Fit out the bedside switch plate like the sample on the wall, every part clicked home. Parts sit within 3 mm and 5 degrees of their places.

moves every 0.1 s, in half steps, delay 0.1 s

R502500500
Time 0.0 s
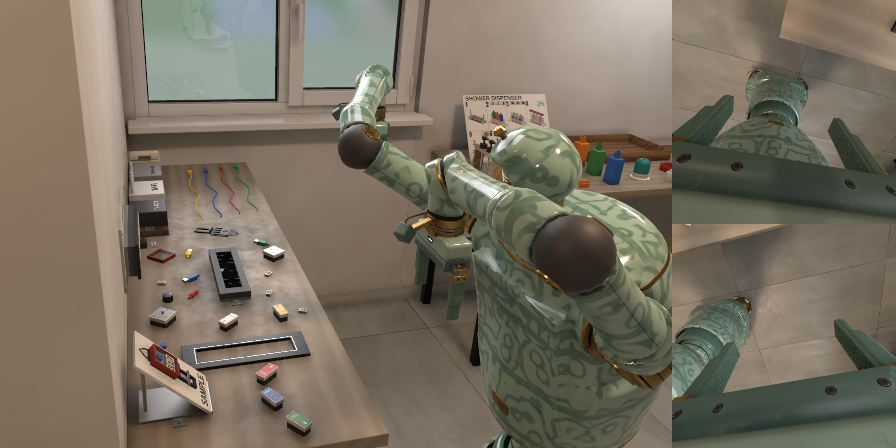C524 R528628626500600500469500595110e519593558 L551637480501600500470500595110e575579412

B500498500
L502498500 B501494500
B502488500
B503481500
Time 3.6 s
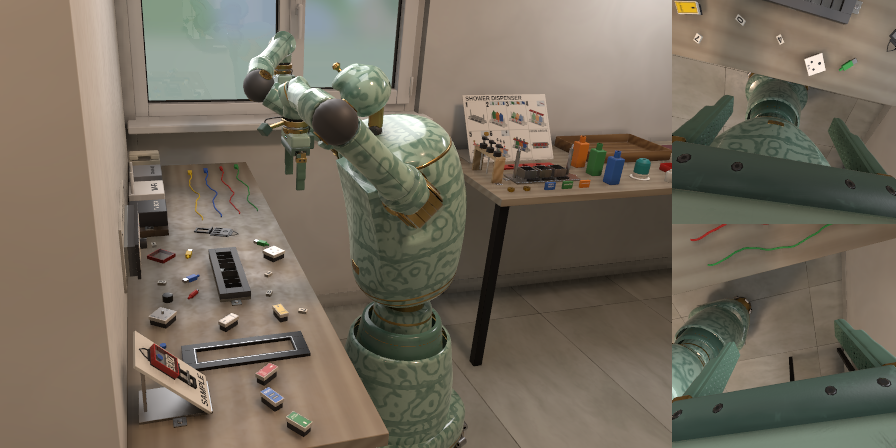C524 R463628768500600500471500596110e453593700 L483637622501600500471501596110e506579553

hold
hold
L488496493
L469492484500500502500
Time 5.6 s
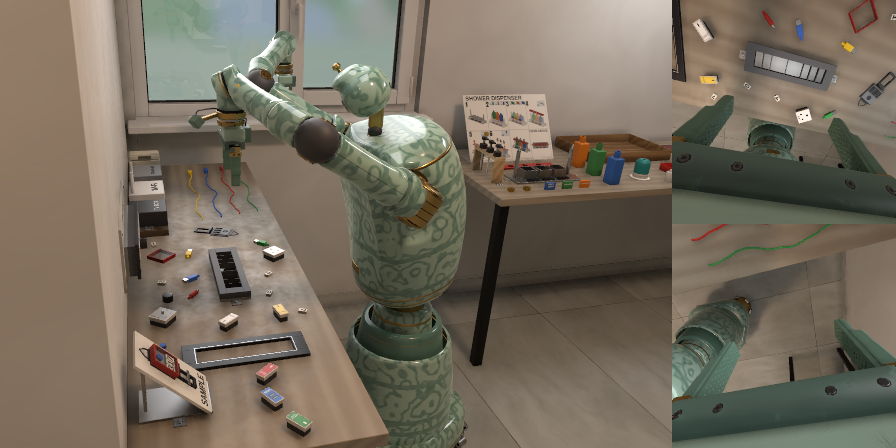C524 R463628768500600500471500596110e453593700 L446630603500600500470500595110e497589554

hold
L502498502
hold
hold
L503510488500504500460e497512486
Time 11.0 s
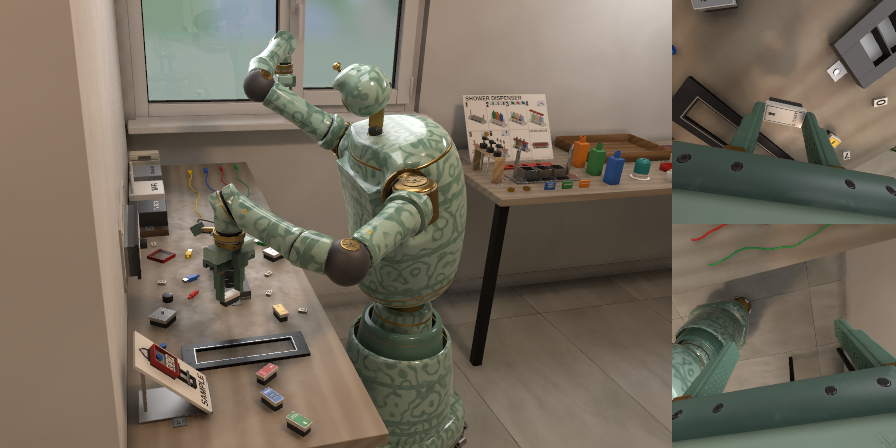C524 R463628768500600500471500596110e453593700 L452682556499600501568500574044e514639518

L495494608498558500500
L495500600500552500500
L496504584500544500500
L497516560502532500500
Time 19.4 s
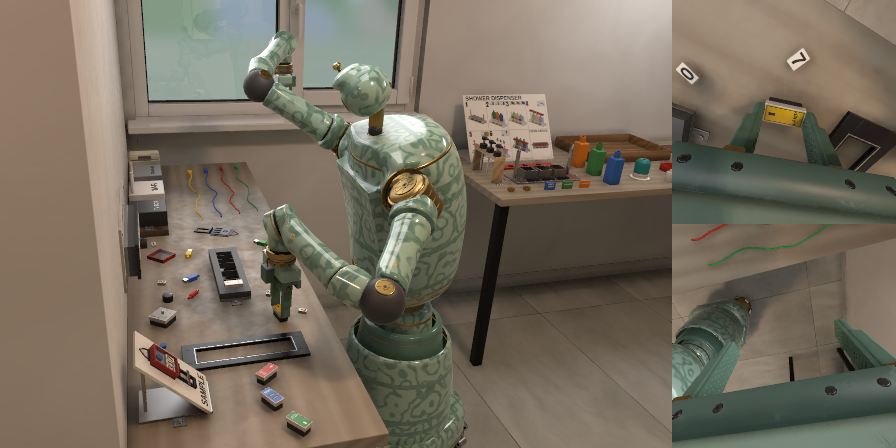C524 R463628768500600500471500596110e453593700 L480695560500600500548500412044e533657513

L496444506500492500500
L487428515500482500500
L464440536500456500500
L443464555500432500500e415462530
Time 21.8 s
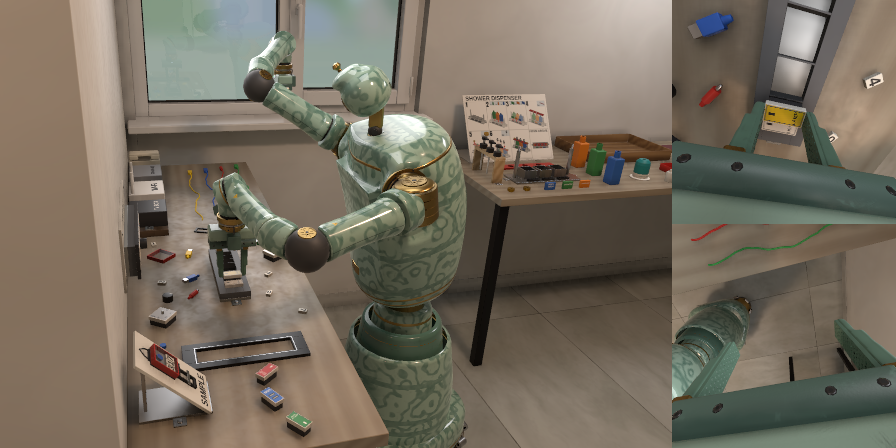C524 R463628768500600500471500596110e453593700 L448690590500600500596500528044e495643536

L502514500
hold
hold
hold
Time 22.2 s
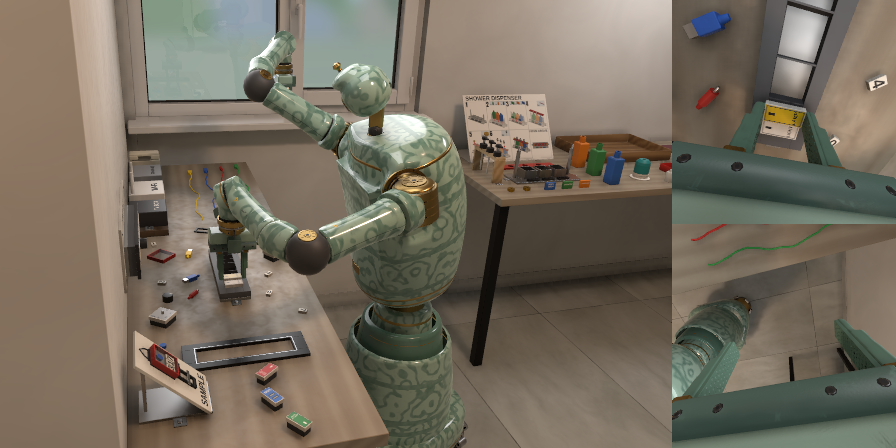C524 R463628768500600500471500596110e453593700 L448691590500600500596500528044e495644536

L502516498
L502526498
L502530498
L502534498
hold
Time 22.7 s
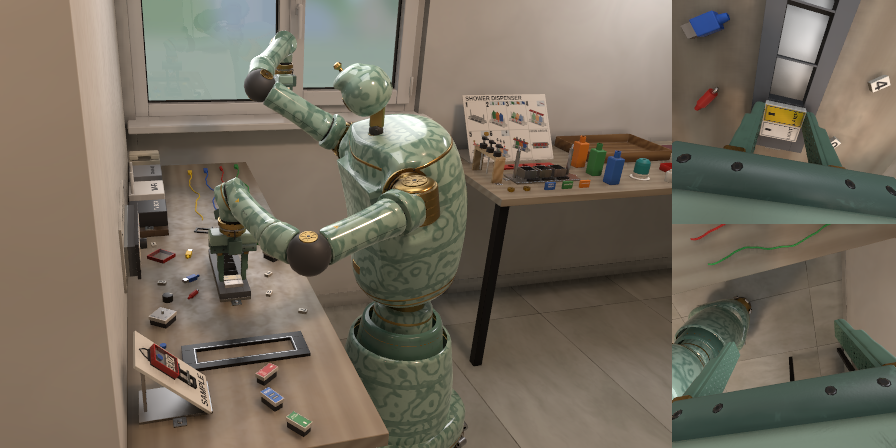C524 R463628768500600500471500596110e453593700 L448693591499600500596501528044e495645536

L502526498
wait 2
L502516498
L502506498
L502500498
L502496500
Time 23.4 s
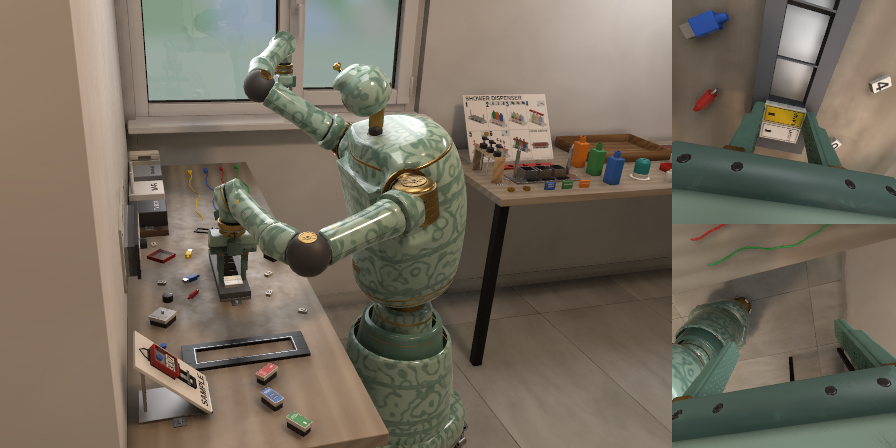C524 R463628768500600500471500596110e453593700 L448693591499600500596501528044e495645536

hold
hold
hold
L502496498500500498515
hold
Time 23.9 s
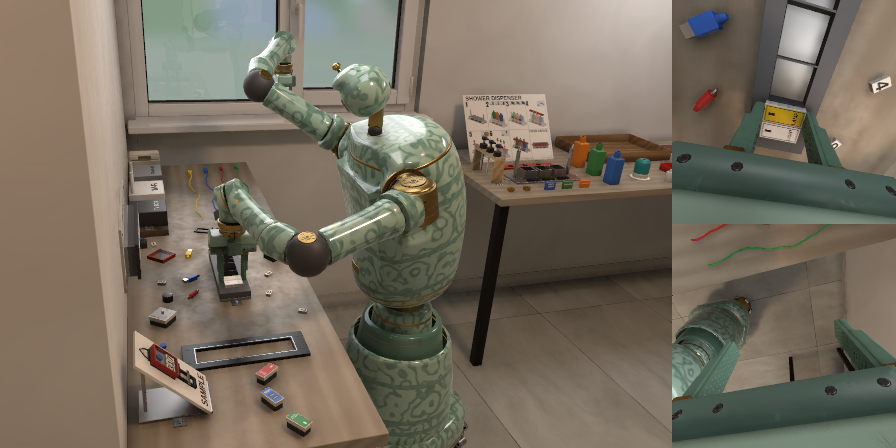C524 R463628768500600500471500596110e453593700 L448693591499600500596501528045e495645536

hold
hold
hold
hold
L502486502
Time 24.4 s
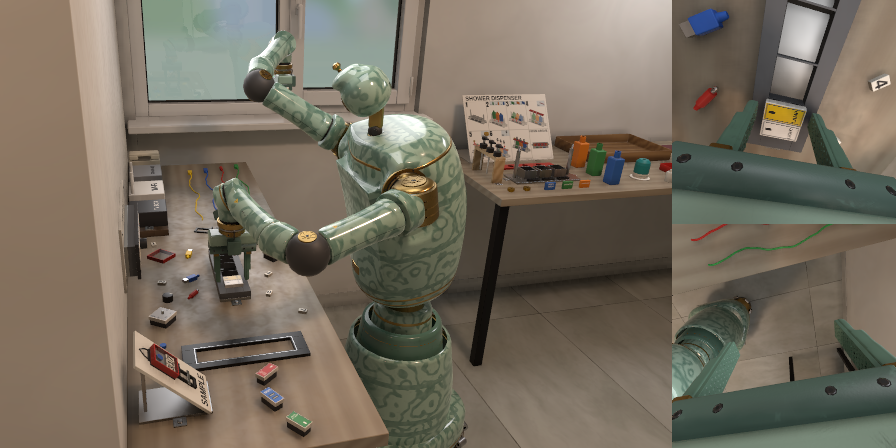C524 R463628768500600500471500596110e453593700 L448693590500600500596500528059e495645536

L498470498500498500500
L483458479500486500500
L466456456500472500500
L445468433500456500500
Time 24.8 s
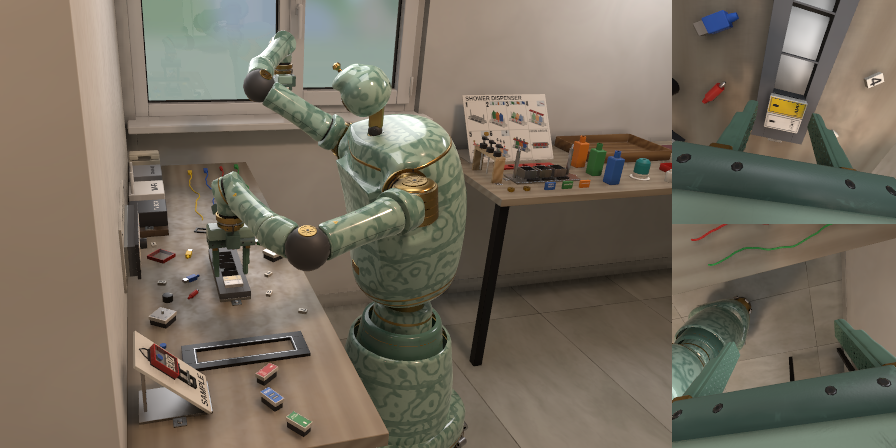C524 R463628768500600500471500596110e453593700 L445686587500600500594500535059e495638535

L432488417500444500500e502492498
L425498408500438500500
L423500406500438502500
L430498413500444502500
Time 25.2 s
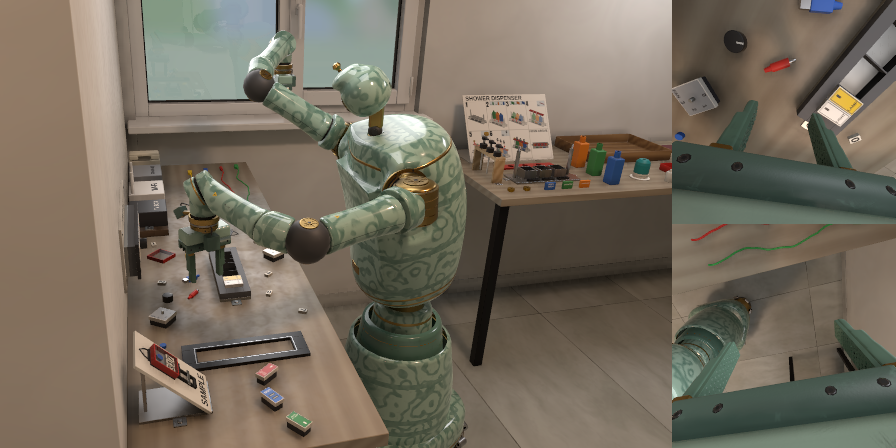C524 R463628768500600500471500596110e453593700 L433683572501600500576499565059e494637535

L438498423500448502500
L449500438498458502500
L459500450498468502500
L472498467498478502500
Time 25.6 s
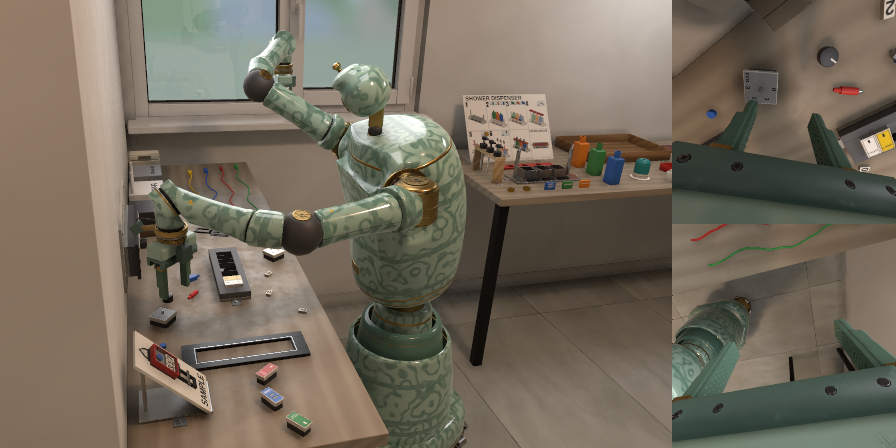C524 R463628768500600500471500596110e453593700 L418684554501600500544499590059e489634543

L483498481498486502500
L492500490
hold
hold
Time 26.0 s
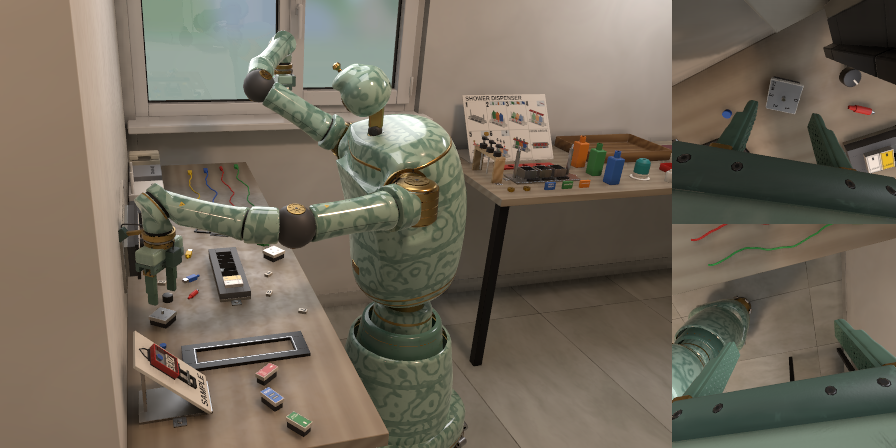C524 R463628768500600500471500596110e453593700 L415683550500600500536500593059e487634546

hold
L500510502
L500522502500498500500
L500534502
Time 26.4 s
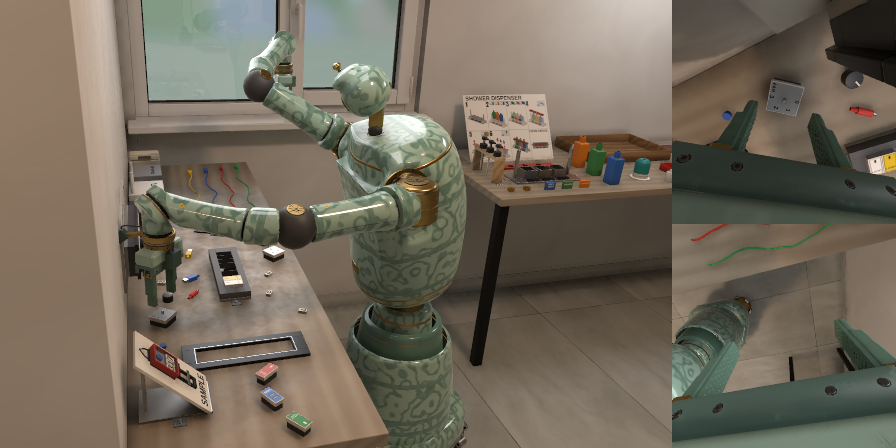C524 R463628768500600500471500596110e453593700 L415685550500600500536500593059e487634546

L500538500
L500536500
L500530500
L502520500
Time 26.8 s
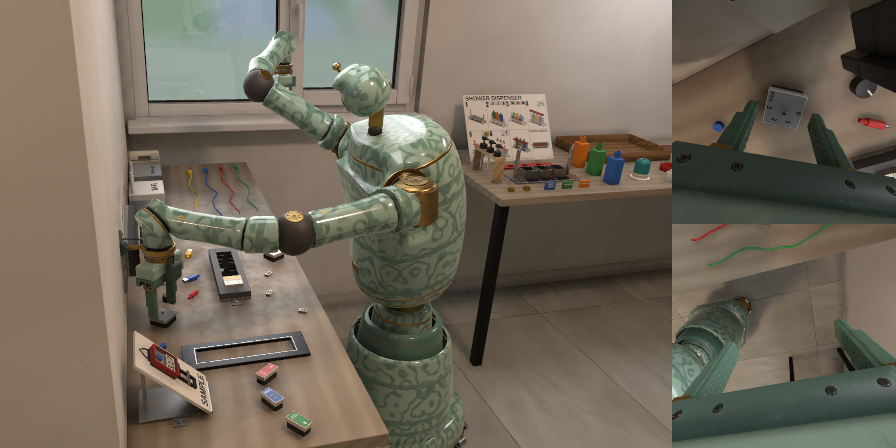C524 R463628768500600500471500596110e453593700 L415694550500600500535500594059e487639546

L502512500
hold
hold
L500498500500500500477
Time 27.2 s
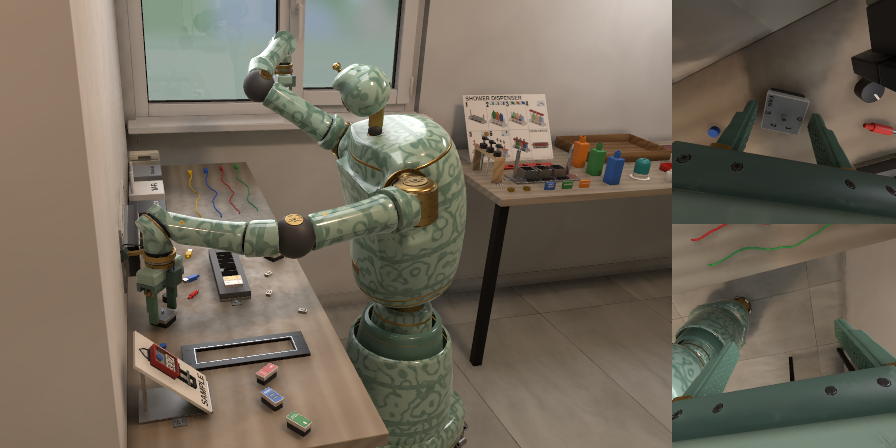C524 R463628768500600500471500596110e453593700 L415695550500600500535500594059e487640546

hold
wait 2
L502498500
L502498500500500502490
hold
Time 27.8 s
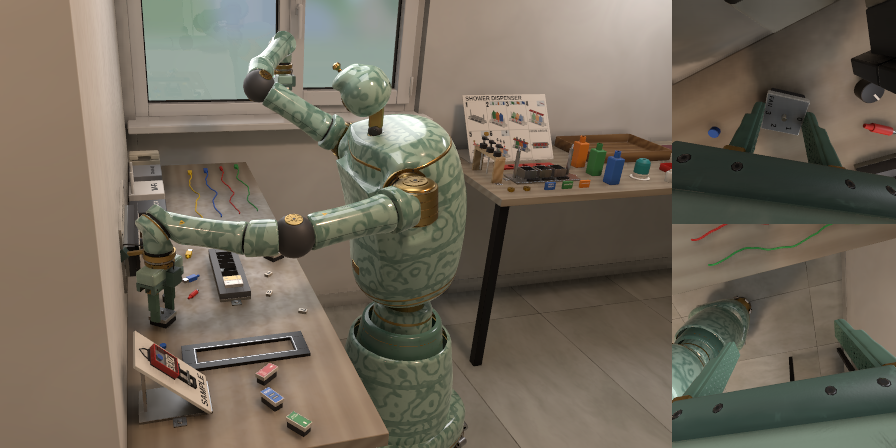C524 R463628768500600500471500596110e453593700 L415695550500600500535500594044e487640547

hold
hold
L502484500
L502464502500504500500
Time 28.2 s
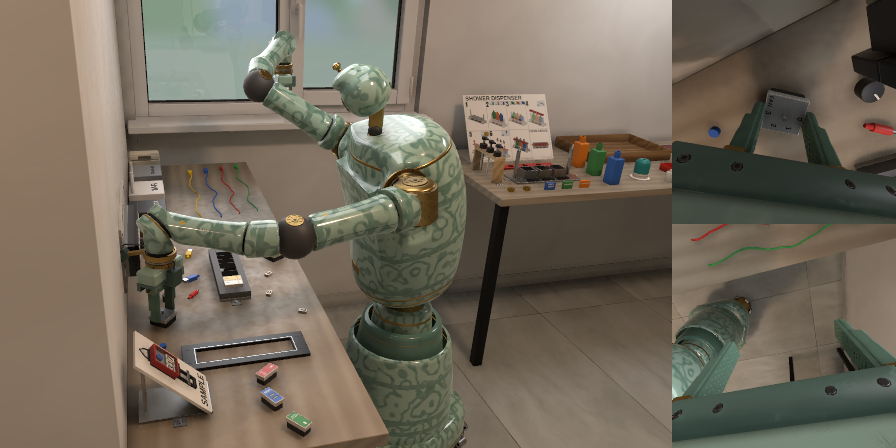C524 R463628768500600500471500596110e453593700 L415695550499600500535500594044e488640546

L506436508500516500500
L515420515500532498500
L525438527500558498500
L534472536500580500500
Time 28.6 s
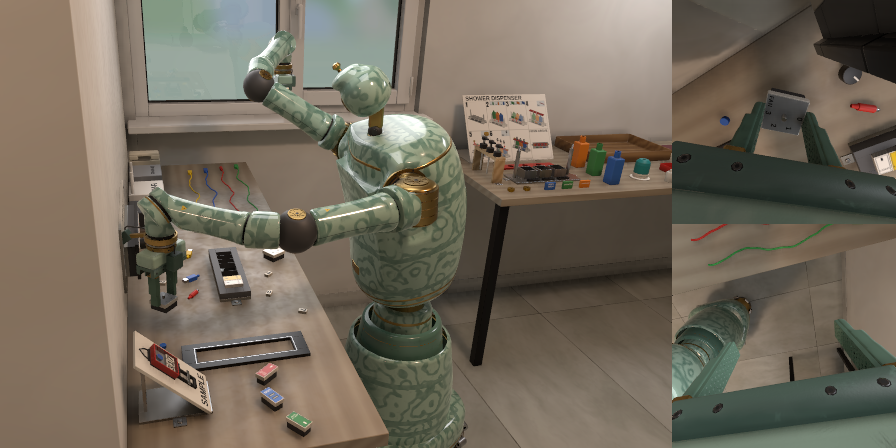C524 R463628768500600500471500596110e453593700 L416684552499600500546500589044e488635544

L536494542500592500500
L538498542500594498500
L538500542498594498500
L538500542500594500500
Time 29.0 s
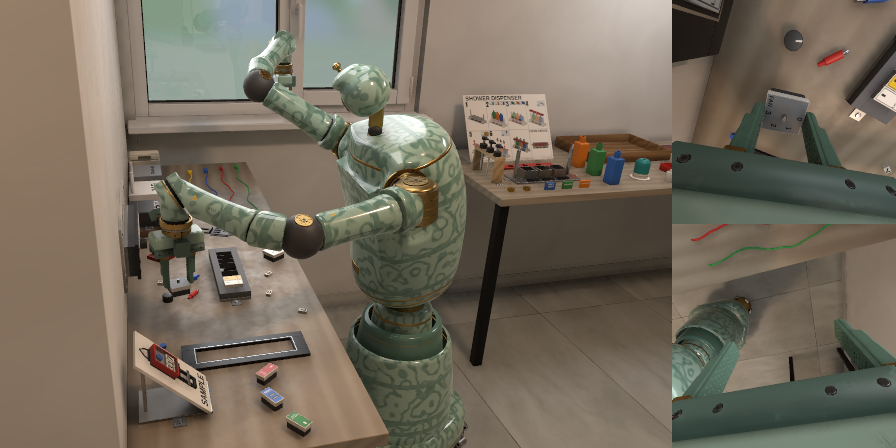C524 R463628768500600500471500596110e453593700 L424680561500600500593500536044e492638538

L538502542500594500500
L538500542500594498500
L536500544498594498500
L534500542498592500500
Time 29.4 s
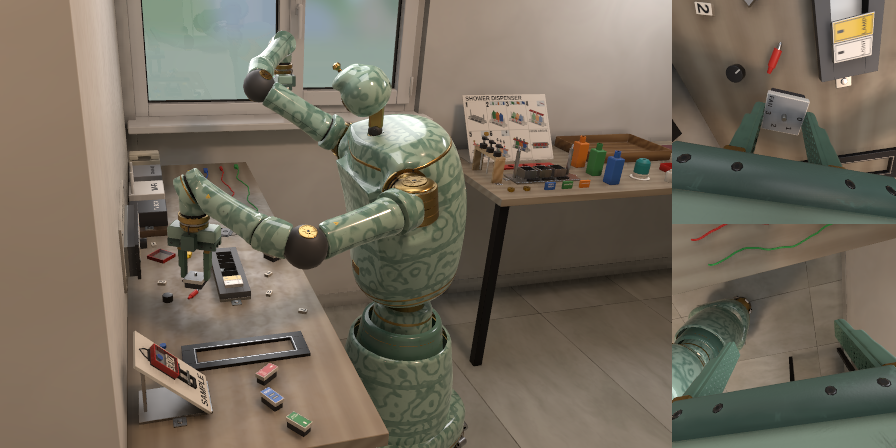C524 R463628768500600500471500596110e453593700 L432680570500600500594500467044e494643537

L532500540500592500500
L528500539500594498500
L522498537500594498500
L518498537500592500500e495508510
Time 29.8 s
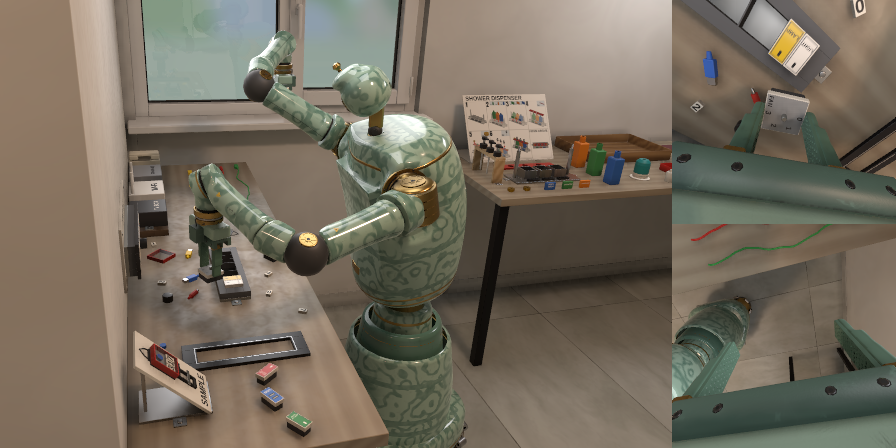C524 R463628768500600500471500596110e453593700 L438680578500600500558500419044e494646538

L516498535500592500500e494500508
L514500535500592500500e493498510
L514500535500592500500e493498510
L514498535500592500500e493498510
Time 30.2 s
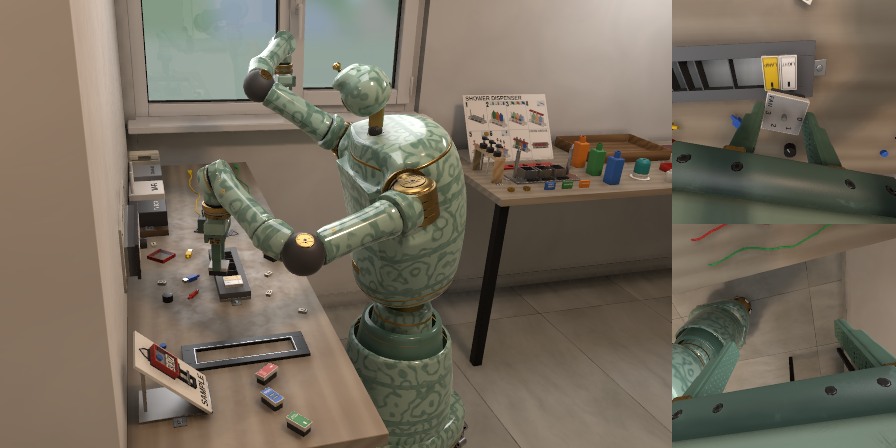C524 R463628768500600500471500596110e453593700 L441680587500600500484500401044e492647541

L514498535500592500500e491496512
L514498535500592500500e491500514
L514500533500588500500e493500512
L513502529500578500500
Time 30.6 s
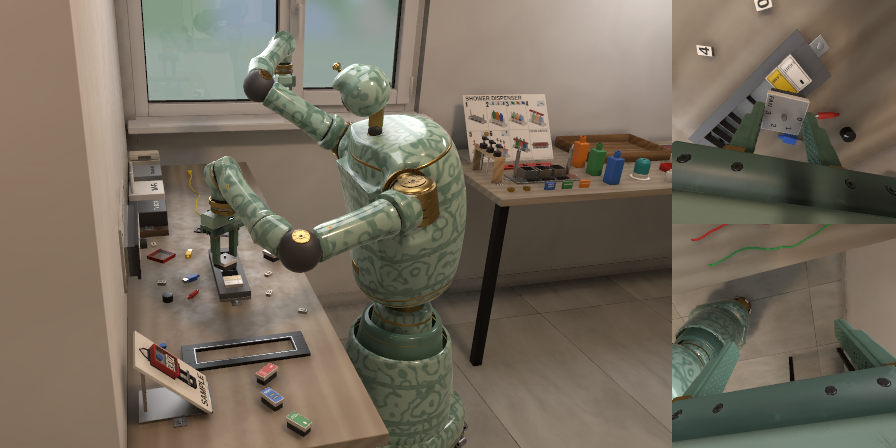C524 R463628768500600500471500596110e453593700 L444680593500600500431500428044e491646543

L509514522500562500500
L507528516500544500500
L504530508500524500500
L502522504
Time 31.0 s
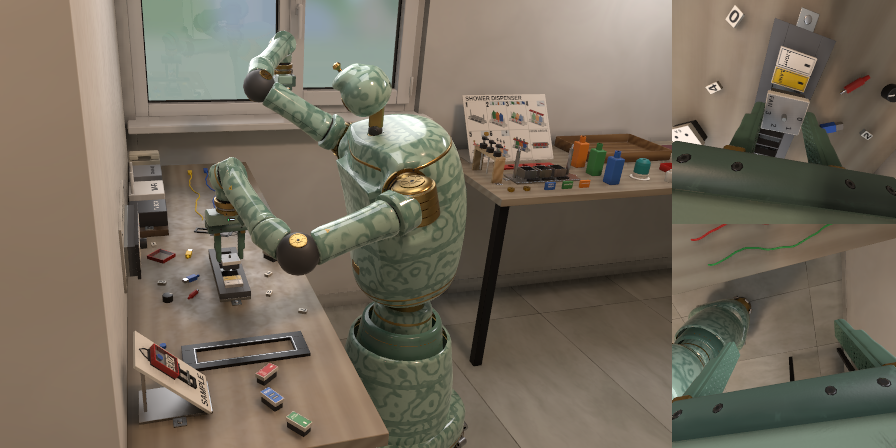C524 R463628768500600500471500596110e453593700 L446684599500600500405500470044e490652546

hold
L502502500
hold
hold
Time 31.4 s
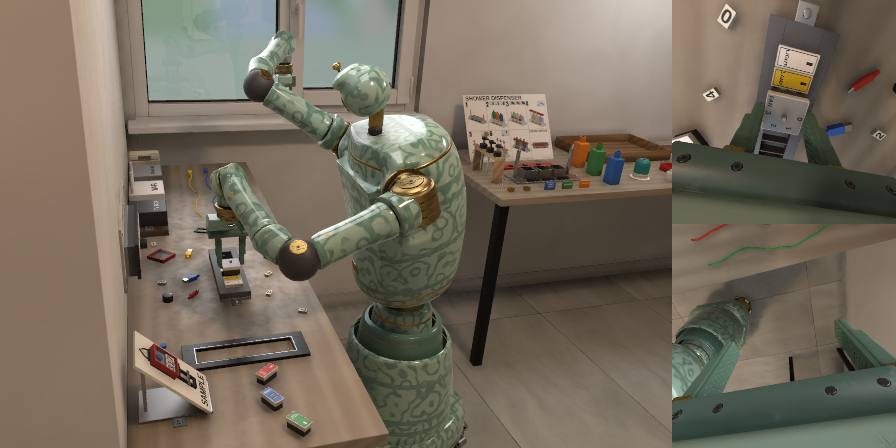C524 R463628768500600500471500596110e453593700 L446686599500600500404500471044e490654547

L500500500500502502500
L498502500
L500508500
L500514500
L500516500
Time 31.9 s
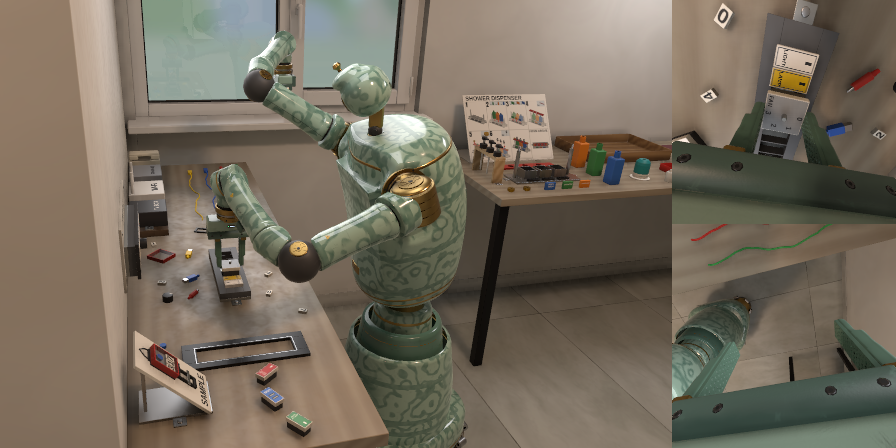C524 R463628768500600500471500596110e453593700 L446688599499600500404499472044e491656547

L500516500498500500500
L502516500
L502516500
hold
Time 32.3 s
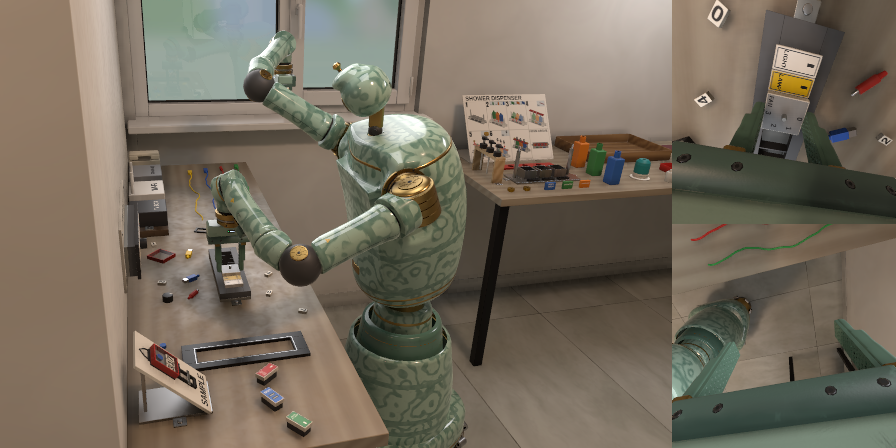C524 R463628768500600500471500596110e453593700 L445691599499600499404499472044e491658548

hold
hold
L500508500
L500518500
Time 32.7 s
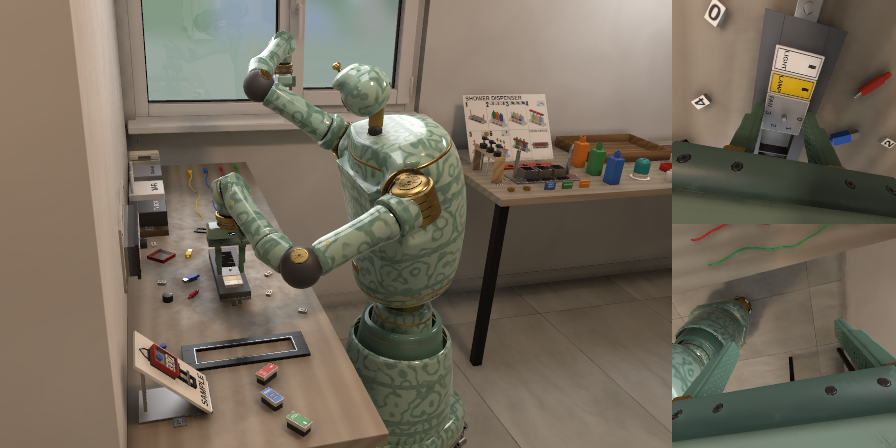C524 R463628768500600500471500596110e453593700 L445692599499600499404499472044e492659548

L502524500
L500530500
hold
hold
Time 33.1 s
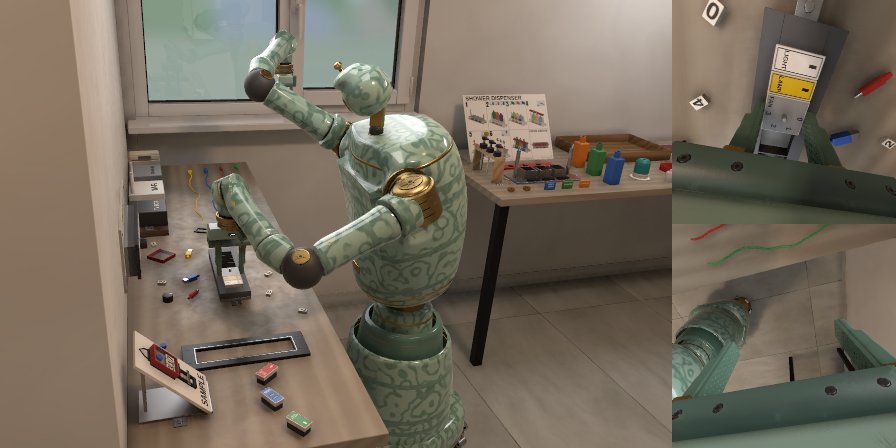C524 R463628768500600500471500596110e453593700 L445693599499600499404499472044e492660548

hold
L502516500
L502506500
L502500500
L502496500
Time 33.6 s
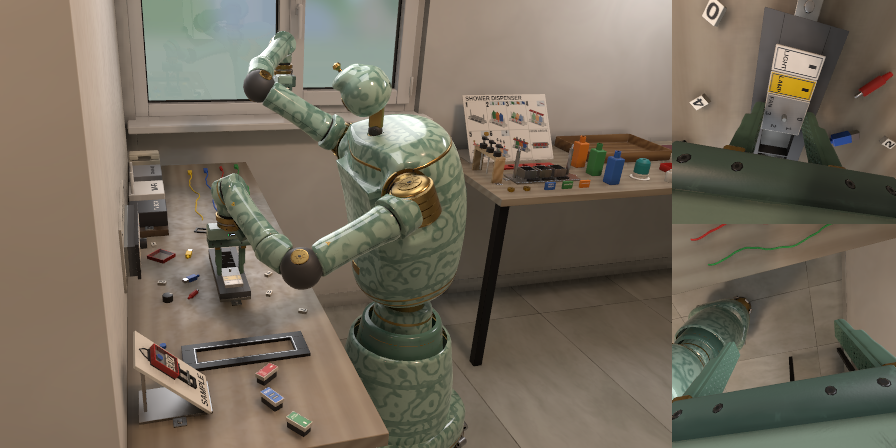C524 R463628768500600500471500596110e453593700 L445693599499600500404499472044e492659548

hold
hold
L500496500500500498515
hold
hold
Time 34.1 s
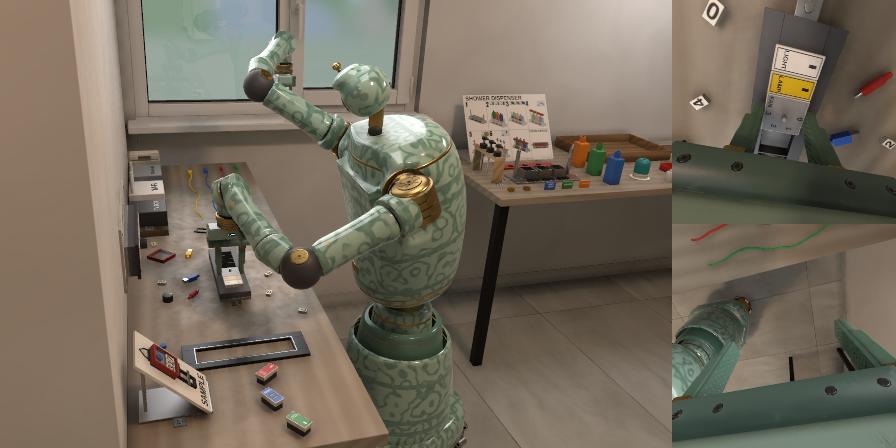C524 R463628768500600500471500596110e453593700 L445693599499600500404499472057e492659548

hold
hold
hold
L502484500
L504468504500496500500
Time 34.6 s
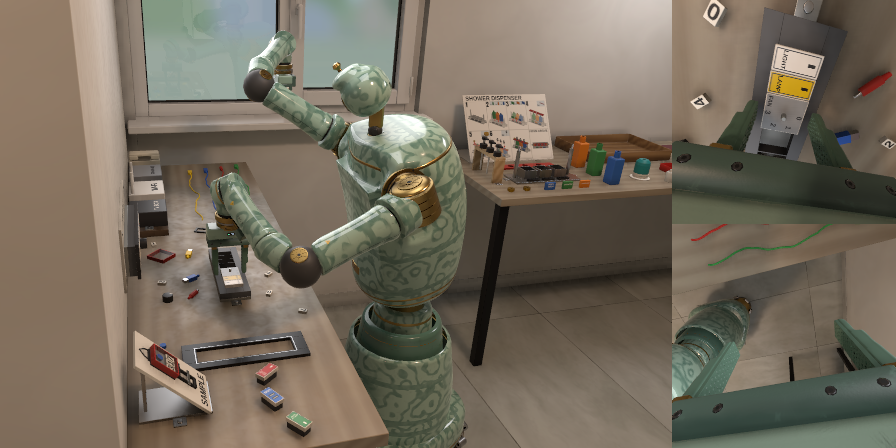C524 R463628768500600500471500596110e453593700 L445692599500600499404500472059e491659548

L513458515500476500500
L522458531502450500500
L530472545502428500500e486454503
L537490552500414500500e485462511
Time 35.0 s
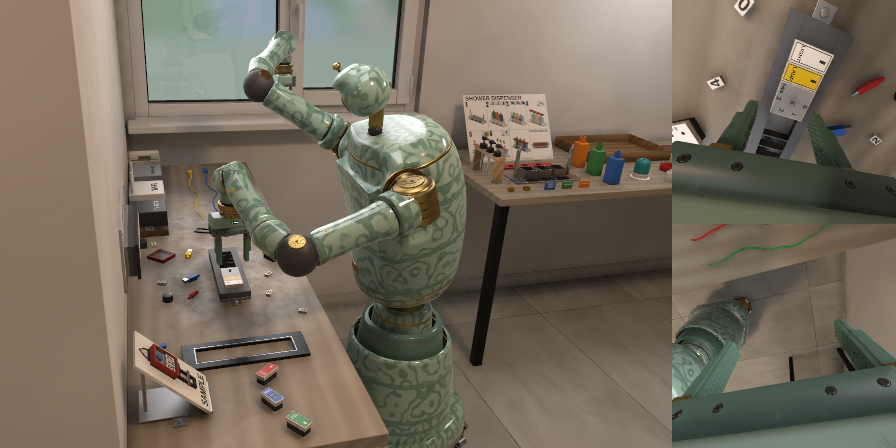C524 R463628768500600500471500596110e453593700 L448684603499600500414499449059e488647547

L539498556500408500500
L539500558502406500500
L539500556502406500500
L539500556502406500500
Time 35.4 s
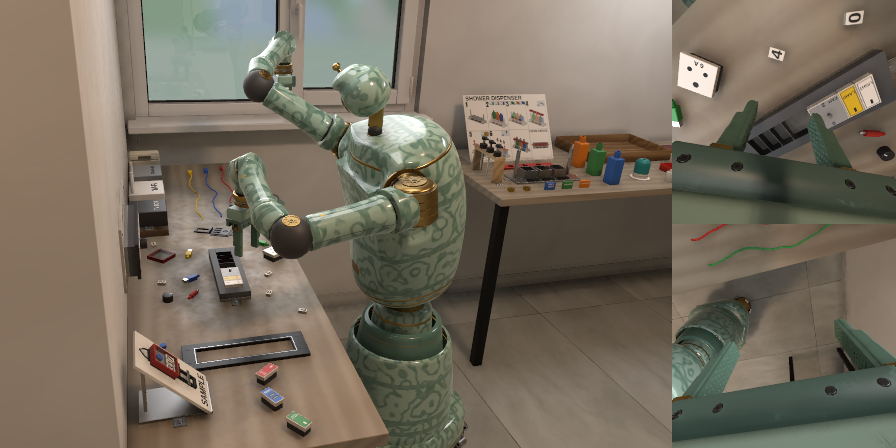C524 R463628768500600500471500596110e453593700 L455684614500600499458499409059e486641550

L539498556502406500500
L539498556502408500500e486460537
L537498554502412500500e486464541
L532500548502420500500
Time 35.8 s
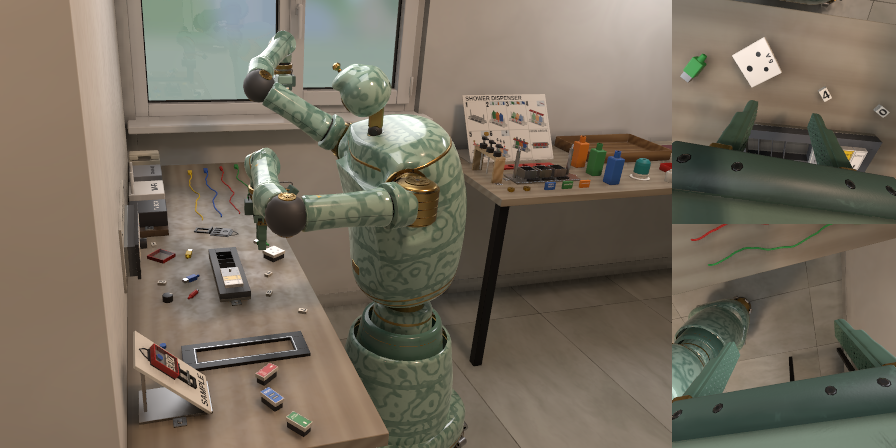C524 R463628768500600500471500596110e453593700 L464684628499600499533500406059e481629559

L526500539502434500500
L522498531502448500500
L517498521500466500500
L511500511500480498500
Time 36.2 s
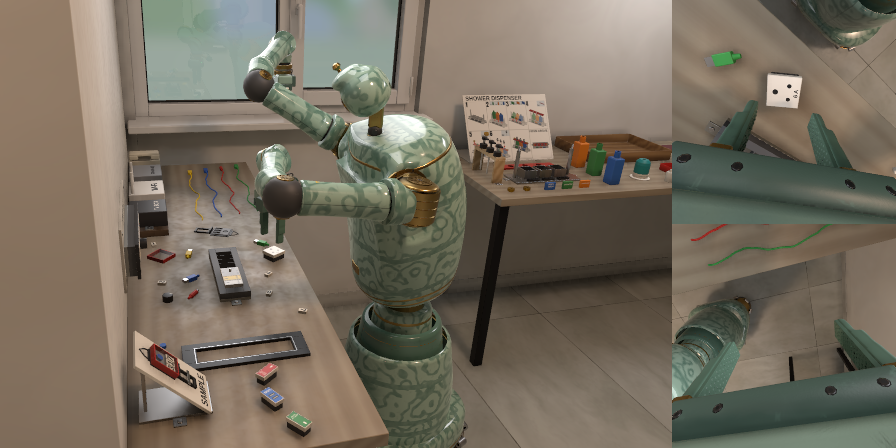C524 R463628768500600500471500596110e453593700 L470684635499600500571500430059e480623565

L504500506
hold
L500498500500500500500
hold
L502500500
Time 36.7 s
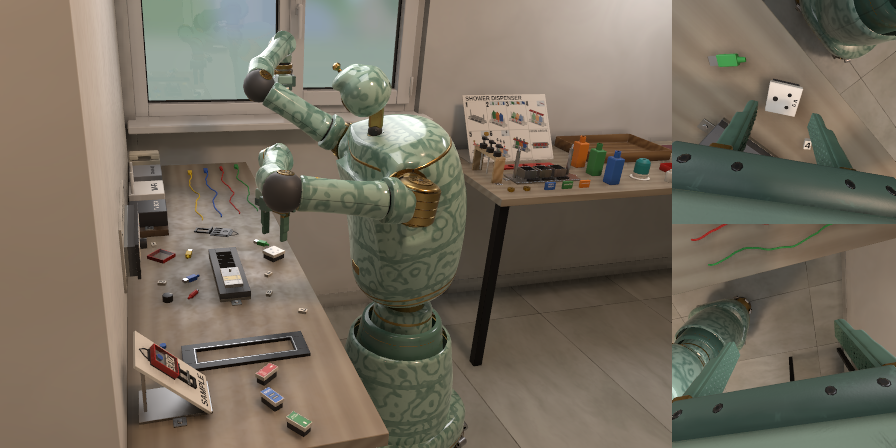C524 R463628768500600500471500596110e453593700 L470684637500600499575500434059e480622565

L500508500
L500520498
L500532498
L500540500
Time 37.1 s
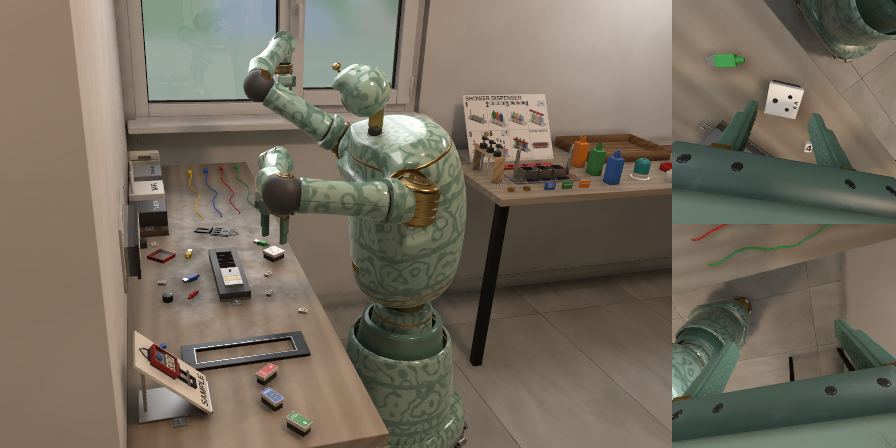C524 R463628768500600500471500596110e453593700 L470687636500600499575500434059e480624565

L498536500
L500528500
L502518500
L502512500
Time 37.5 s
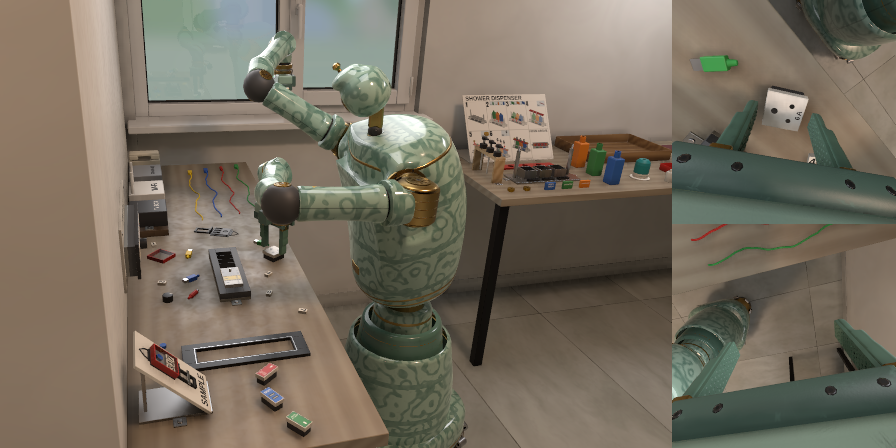C524 R463628768500600500471500596110e453593700 L470694636500600499575500434059e479630565

hold
hold
L500498500502498502477
hold
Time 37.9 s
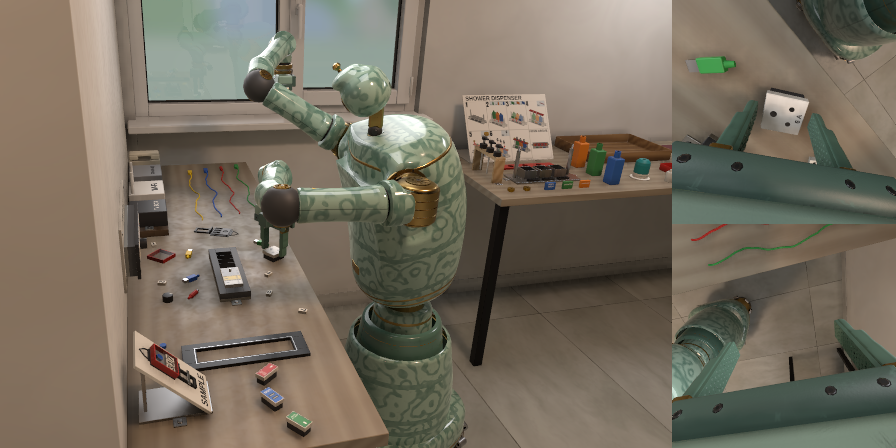C524 R463628768500600500471500596110e453593700 L470695636500600500575500434058e479631565

L500500500500500500500
hold
hold
hold
L502486500
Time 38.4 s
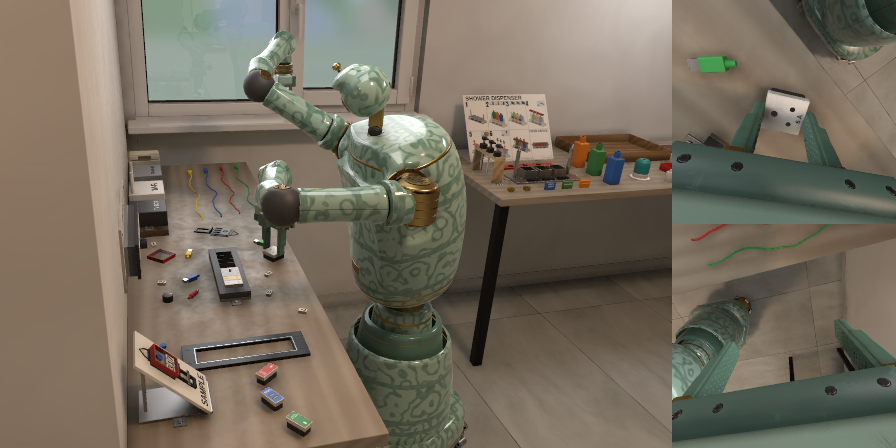C524 R463628768500600500471500596110e453593700 L470695636500600500576500435044e479631565

L500470498
L496444494500494500500
L487428487500484500500
L462440462500458500500
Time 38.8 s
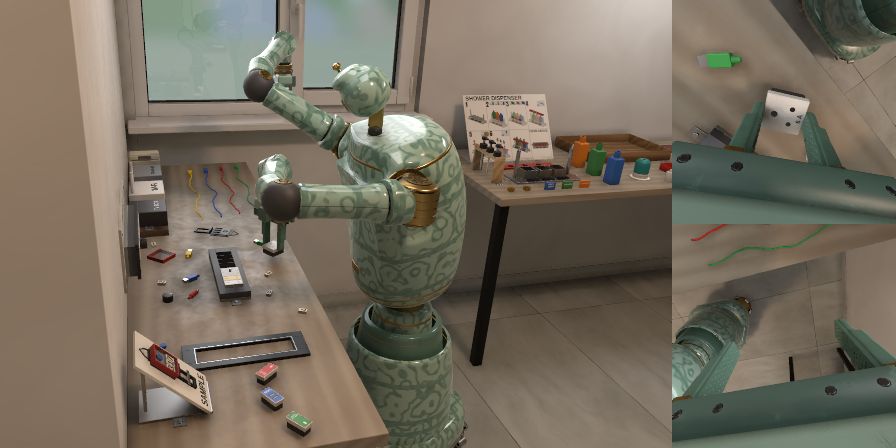C524 R463628768500600500471500596110e453593700 L469689636500600500577500436044e480626565

L437464437500434500500
L422484424502420500500
L420494422502418500500
L428498429500424500500
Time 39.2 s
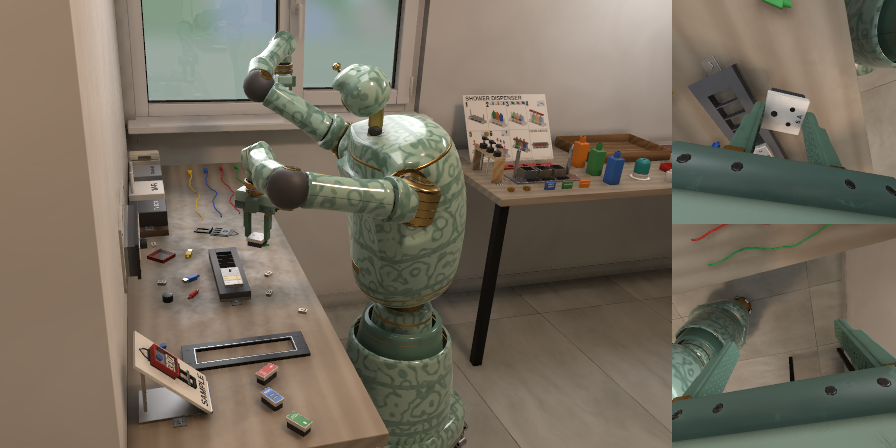C524 R463628768500600500471500596110e453593700 L455680622500600501598500482044e484616555

L439502439498434500500
L456514456498452502500
L473528471500472502500
L487530487500488500500
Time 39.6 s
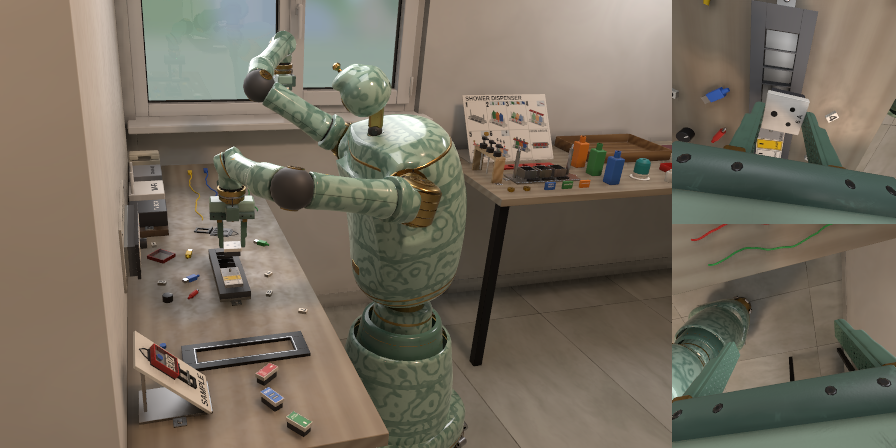C524 R463628768500600500471500596110e453593700 L444681611500600500597500522044e486616553

L496520496500496500500
hold
L502502502
hold
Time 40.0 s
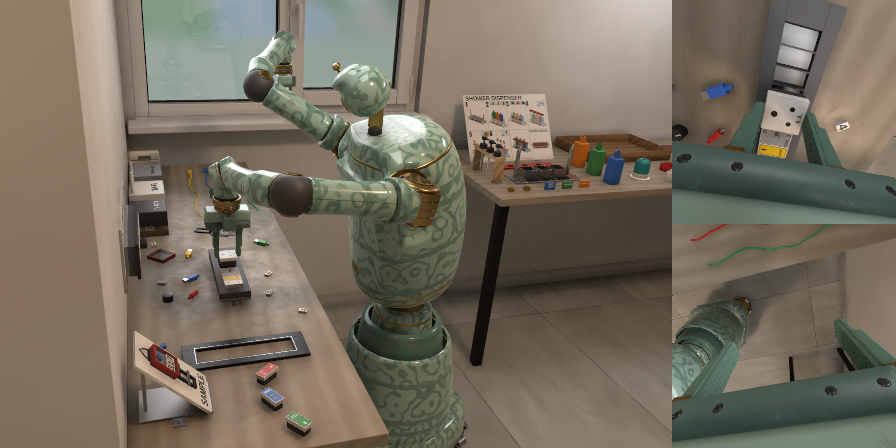C524 R463628768500600500471500596110e453593700 L442686609500600500596500528044e485619552

hold
L502500500
L502502498
L500510498500498500500
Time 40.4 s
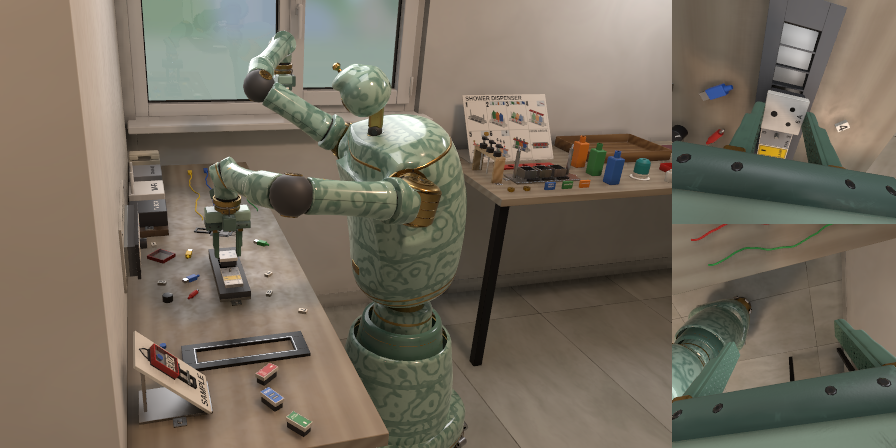C524 R463628768500600500471500596110e453593700 L442686609500600500596500528044e485619552

L500516500
L502518502
L502516500
L502514500
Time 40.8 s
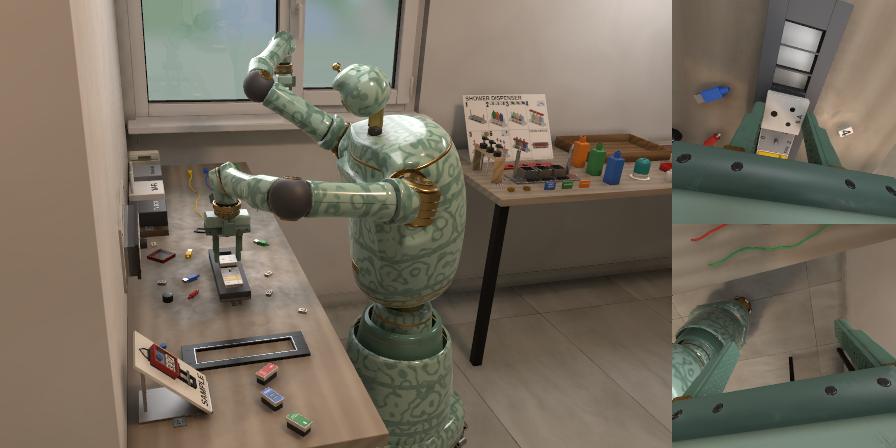C524 R463628768500600500471500596110e453593700 L442690609500600500596500529044e485621552

L500514500
hold
hold
hold
